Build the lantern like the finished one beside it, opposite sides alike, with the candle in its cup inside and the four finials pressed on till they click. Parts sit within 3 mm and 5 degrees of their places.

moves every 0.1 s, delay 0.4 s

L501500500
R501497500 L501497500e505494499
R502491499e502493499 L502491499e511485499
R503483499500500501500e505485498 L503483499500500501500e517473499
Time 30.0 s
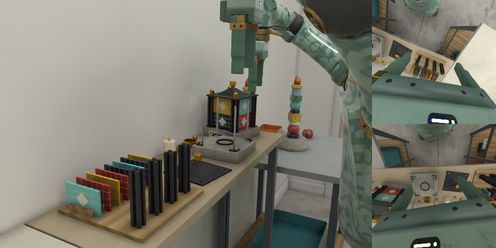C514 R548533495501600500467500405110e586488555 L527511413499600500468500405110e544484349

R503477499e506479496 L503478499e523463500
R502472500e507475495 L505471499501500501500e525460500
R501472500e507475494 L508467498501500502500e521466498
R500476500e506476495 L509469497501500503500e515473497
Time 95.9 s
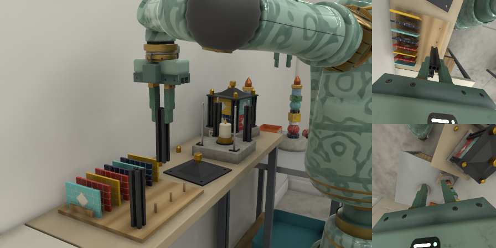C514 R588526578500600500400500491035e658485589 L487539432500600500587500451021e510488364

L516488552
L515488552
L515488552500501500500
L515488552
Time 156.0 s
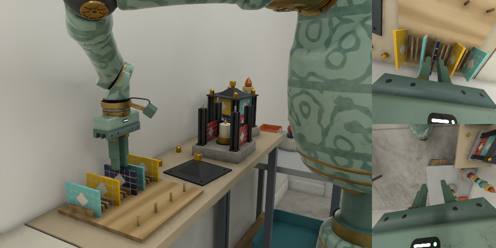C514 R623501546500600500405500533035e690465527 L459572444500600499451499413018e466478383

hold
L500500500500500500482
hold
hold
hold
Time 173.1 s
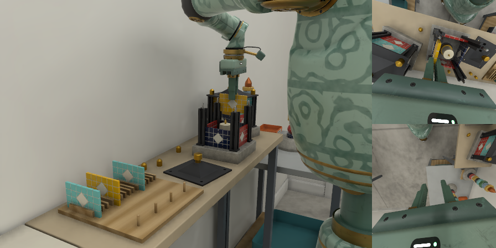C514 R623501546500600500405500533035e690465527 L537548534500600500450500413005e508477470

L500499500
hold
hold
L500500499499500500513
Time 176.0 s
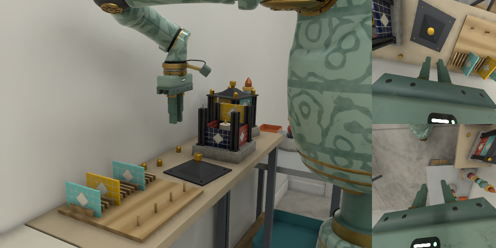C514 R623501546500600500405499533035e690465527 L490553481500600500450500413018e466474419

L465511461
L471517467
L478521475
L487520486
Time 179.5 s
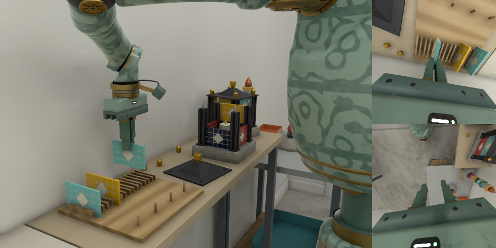C514 R623501546500600500405500533035e690465527 L464560451499600501453501412005e465476385

L534488527500481499500
L535492527500481500500
L535493527500481500500
L535493527500481500500
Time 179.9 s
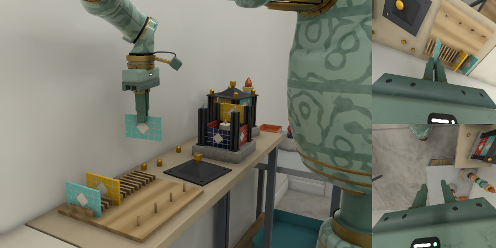C514 R623501546500600500405500533035e690465527 L473546459499600500471500404005e464471390

L534493527500481499500
L534493527500481499500
L534493527500481500500
L534492527501481500500
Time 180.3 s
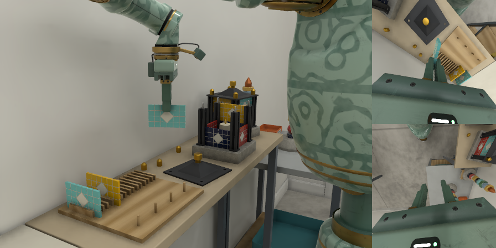C514 R623501546500600500405500533035e690465527 L488542471499600500498500400005e464470405

L534493527501481500500
L534493527500480500500
L534493527500480500500
L534492527501481500500
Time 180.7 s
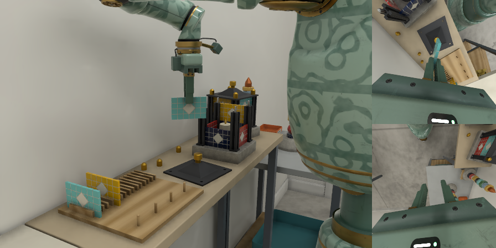C514 R623501546500600500405500533035e690465527 L502539483500600499526499403005e467471421

L534493527501481500500
L534492527500481500500
L534493527500481500500
L534492527501481500500
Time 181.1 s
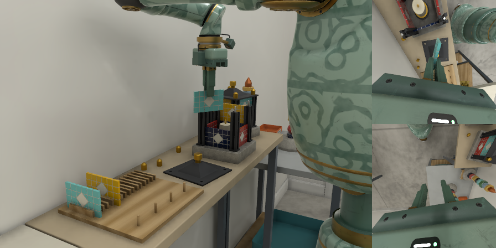C514 R623501546500600500405500533035e690465527 L516536494500600499552500415005e473472437

L531493524501483500500
L526495520501486500500
L517500513500490500500
L509504507500495500500
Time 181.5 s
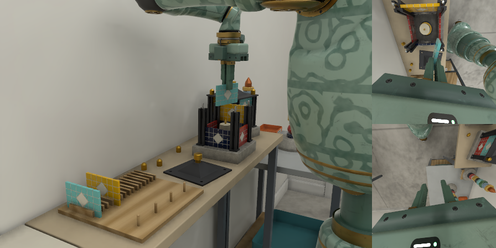C514 R623501546500600500405500533035e690465527 L530533506500600499573500432005e484473451

L503504502
hold
hold
hold
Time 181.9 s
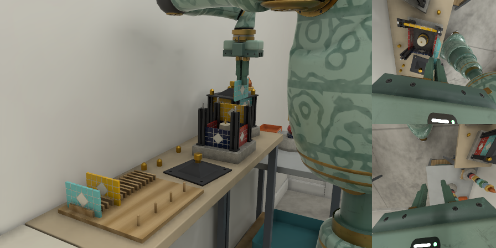C514 R623501546500600500405500533035e690465527 L541532514500600500586500449005e493473461

L500500500
hold
hold
hold
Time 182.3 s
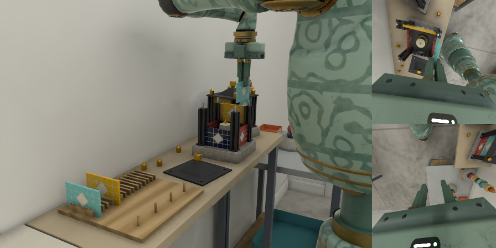C514 R623501546500600500405500533035e690465527 L542533515500600500587500450005e494474461

L500500499500499500500
L500502500
L500504500
L500505500501500500500
L500505500
L500505499
L500505499
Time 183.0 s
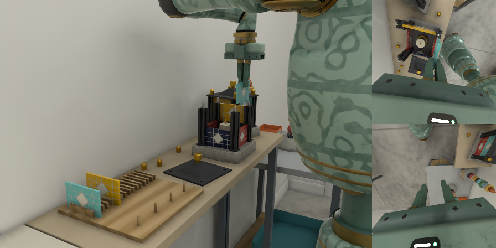C514 R623501546500600500405500533035e690465527 L542534515500600500587500451005e494475461

L500505499
L500506500
L500505500
L500505500
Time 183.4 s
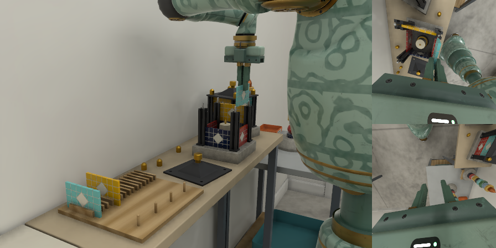C514 R623501546500600500405500533035e690465527 L542536515500600501587500451005e494476461

L500505499
L500505499
L500505500
L500504500
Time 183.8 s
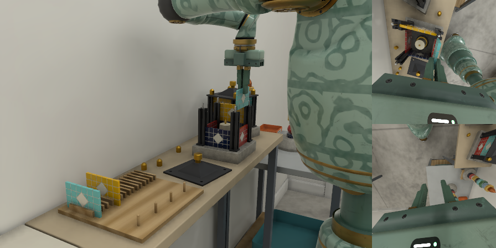C514 R623501546500600500405500533035e690465527 L542538515500600500587500451005e494478461

hold
hold
L500499499
hold
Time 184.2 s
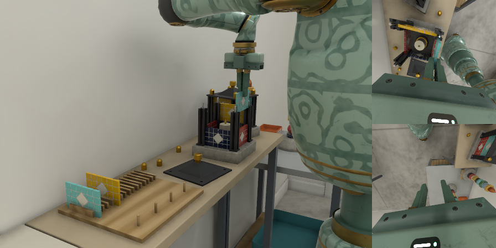C514 R623501546500600500405500533035e690465527 L542541516500600501587500451005e494479461

L500505499
L500515499
L501523499
L501526500
L500523500
L500517499
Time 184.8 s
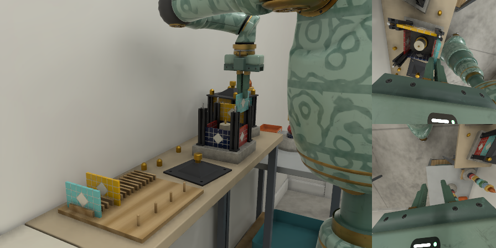C514 R623501546500600500405500533035e690465527 L542543515500600501587500451005e494480461

L500510499
hold
hold
L500500499500500500513
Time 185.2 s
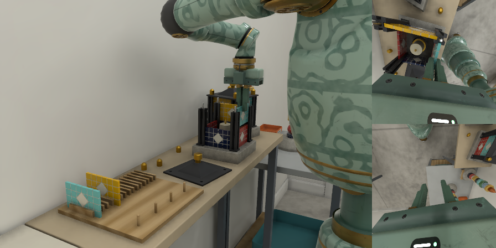C514 R623501546500600500405500533035e690465527 L542553516500600500587500451005e496486461

hold
hold
L500500500
L500498500
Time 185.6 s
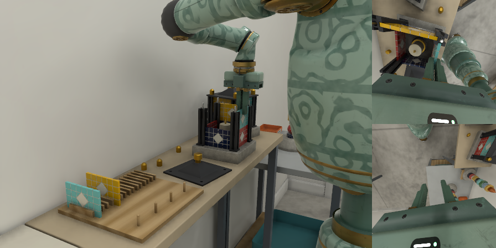C514 R623501546500600500405500533035e690465527 L542554515500600501587500451005e496487461

L500492500
L499483499
L496473496500502500500
L490467490500505500500e486482492
L479477478500510500500
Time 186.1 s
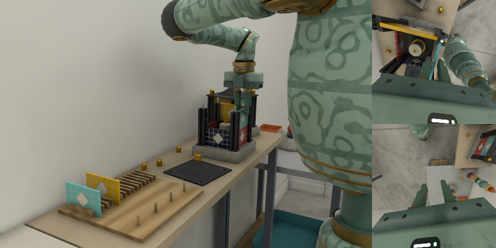C514 R623501546500600500405500533035e690465527 L542554515500600501587500451018e496487461

L468492468499514500500
L461503462499517500500
L460508460500518500500
L461510460500518500500
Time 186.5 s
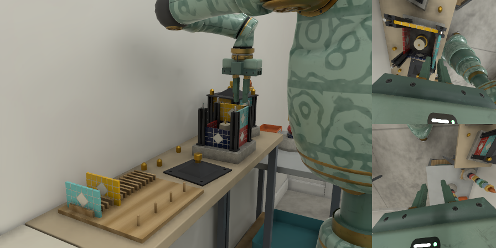C514 R623501546500600500405499533035e690465527 L539543513500600501585501447018e492481459

L462510460499518500500
L461510460499518500500
L461510461499518500500
L461510461499518500500
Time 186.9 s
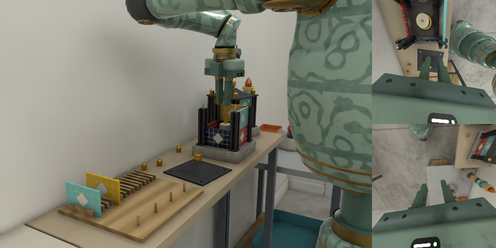C514 R623501546500600500405500533035e690465527 L523545497500600501569501428018e478478445

L462510461500518500500
L462510461500518500500
L461510461500518500500
L461510461500518500500
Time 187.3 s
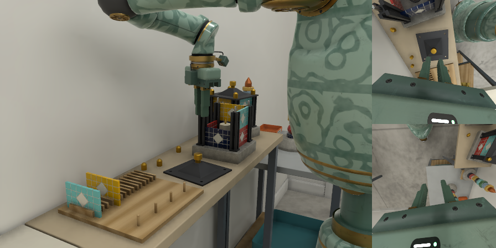C514 R623501546500600500405499533035e690465527 L507549481500600501548501412018e468477425

L462510462500517500500
L461510462499517501500
L461509462499518501500
L461509462500518500500
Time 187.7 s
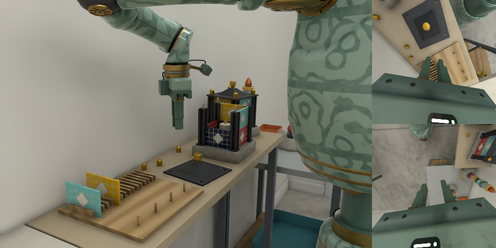C514 R623501546500600500405499533035e690465527 L491553464500600501523501403018e464476403

L461510461500518500500
L461510461500518501500
L462510462500518501500
L461510462500518501500
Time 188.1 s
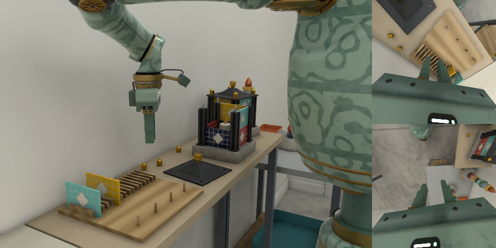C514 R623501546500600500405499533035e690465527 L475557448500600500498500400018e465475384

L461510462500518501500
L465510466500516501500
L471510471499514500500
L482510482499509500500
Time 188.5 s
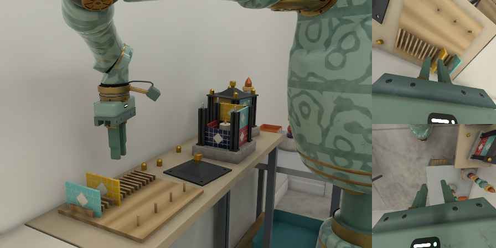C514 R623501546500600500405499533035e690465527 L459562432500600501472501404018e470476369

L492510492
L498506498500501501500
L500502500
hold
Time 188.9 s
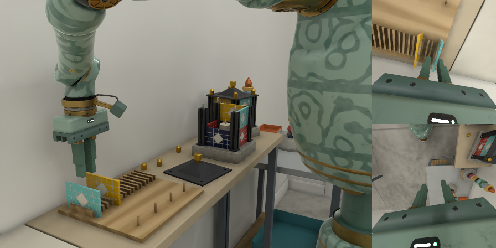C514 R623501546500600500405499533035e690465527 L445566419501600500452501412018e473476362

hold
hold
hold
hold
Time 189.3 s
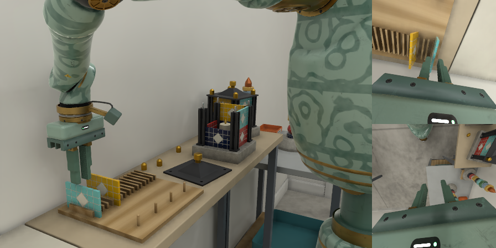C514 R623501546500600500405500533035e690465527 L444569418500600500451500413018e473476362

hold
L500507500
L500514500
L500517500
L500515500
L501509500
hold
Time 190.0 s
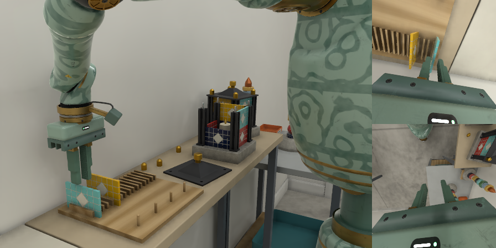C514 R623501546500600500405500533035e690465527 L444570418500600500451500413018e473476363

L500500499
hold
L500500500500500500482
hold
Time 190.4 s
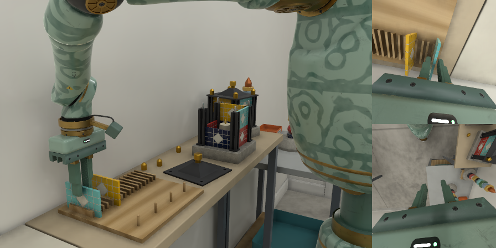C514 R623501546500600500405500533035e690465527 L444576418500600500451500413018e471477366

L500499500
hold
L500498500
L500491500
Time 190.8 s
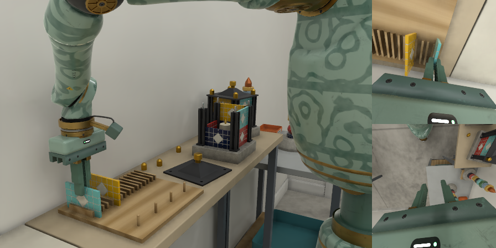C514 R623501546500600500405500533035e690465527 L444576418500600500451500413005e471478366

L500482500
L501469501500499500500
L503460504500498500500
L507456510500496500500
L512459517500493499500
L519465529499489499500
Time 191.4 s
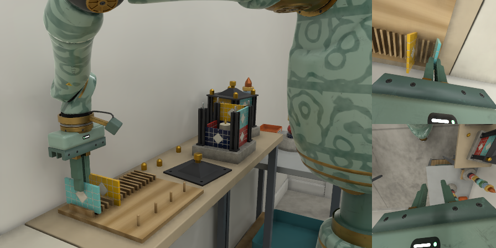C514 R623501546500600500405500533035e690465527 L444572418500600500451500413005e472477364

L525472539499485500500
L530480545500482500500
Re500500499 L532487547500481500500e485495534
L533490547500481499500e484493540
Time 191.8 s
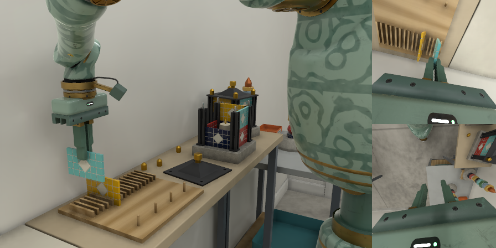C514 R623501546500600500405500533035e690465527 L447555422500600501456500410005e475475359

L532490547501481499500
L532490547501481500500
L533489548500480500500
L533489547500480500500
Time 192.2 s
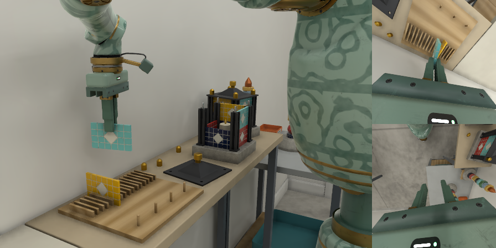C514 R623501546500600500405500533035e690465527 L458546439499600500479499402005e469474370

L532490547500480500500
L532490547501481500500
L532490547501481500500
L532489547501481500500
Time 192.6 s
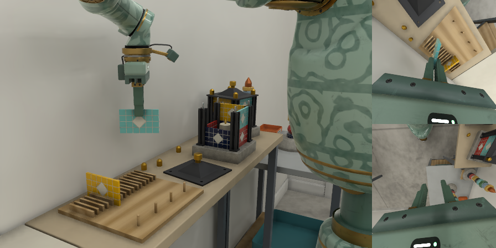C514 R623501546500600500405500533035e690465527 L472542459500600500507500400005e464472389

L532489548500481500500
L532490547500481500500
L532490547501481500500
L531490547501480500500
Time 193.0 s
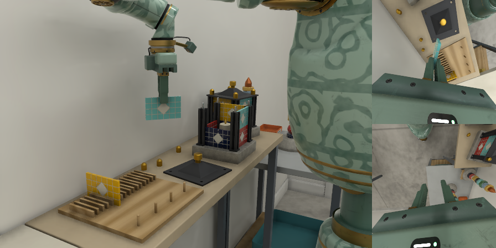C514 R623501546500600500405500533035e690465527 L485538479500600500535500406005e465471411

L531489547501480500500
L531489547501481500500
L531490547501482501500
L528496542501483501500
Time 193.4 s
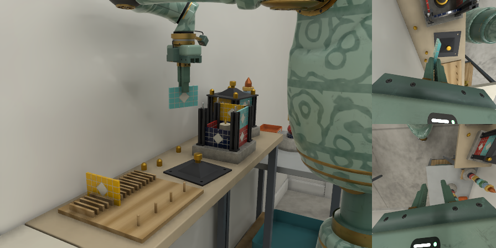C514 R623501546500600500405500533035e690465527 L498534500500600499559500419005e471471433

L523503535501486501500
L513509520501491500500
L504511508
L499507501
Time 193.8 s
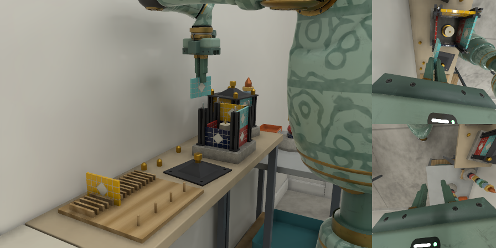C514 R623501546500600500405500533035e690465527 L511529519500600499579499439005e485471452

hold
hold
hold
hold
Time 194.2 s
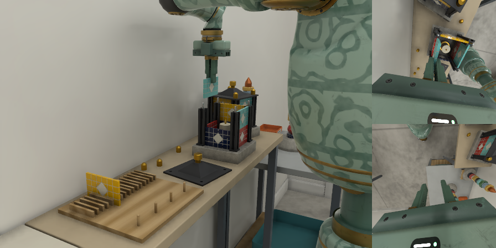C514 R623501546500600500405500533035e690465527 L518532529500600500587500451005e494473461

hold
hold
hold
L500500500
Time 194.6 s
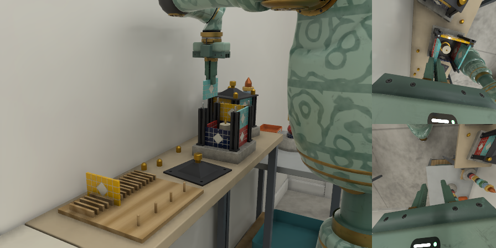C514 R623501546500600500405500533035e690465527 L518533529500600500587500451005e494474461

L500502499
L501504498
L500504498
L500504499
L501504499
L501505499
L500505499
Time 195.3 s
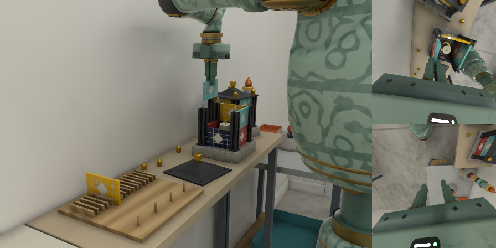C514 R623501546500600500405500533035e690465527 L518534529500600500587500451005e494474461

L500505499
L500505500
L500505500
L500504499
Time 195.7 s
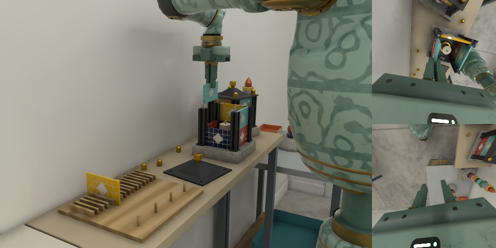C514 R623501546500600500405500533035e690465527 L518536529500600500587500451005e494475461

L500504499
L500505499
L501504500
L501503500
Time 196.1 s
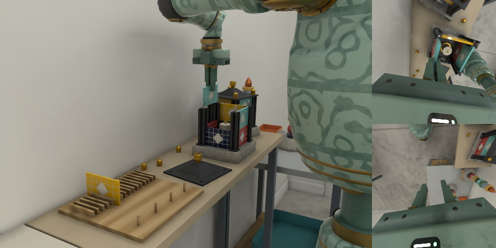C514 R623501546500600500405500533035e690465527 L518538529500600500587500451005e494477461

L500501499
hold
hold
L500509499
